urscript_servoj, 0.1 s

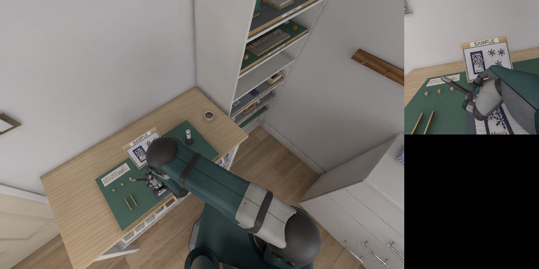R joints -74 78 108 -66 62, 176 526 75, -36 67 -65, 88 48 1, 0, tips 20 35 106, 20 57 108, 6 45 63. Torso joints 836. Base. Camera 4 190 971, 49 13 -86, 25 -97 0
servoj([-1.2845, 1.3622, 1.8888, -1.1457, 1.0886])
rq_move(254)
set_thumb([0.020, 0.035, 0.106])
set_index([0.020, 0.057, 0.108])
set_middle([0.006, 0.045, 0.063])
set_torso([0.836])
set_base([0.000, 0.000, 0.0000])

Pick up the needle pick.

servoj([-1.2645, 1.3130, 1.9236, -1.0744, 0.9638])
rq_move(255)
set_thumb([0.022, 0.049, 0.098])
set_index([0.021, 0.045, 0.100])
set_base([0.000, 0.000, -0.0003])
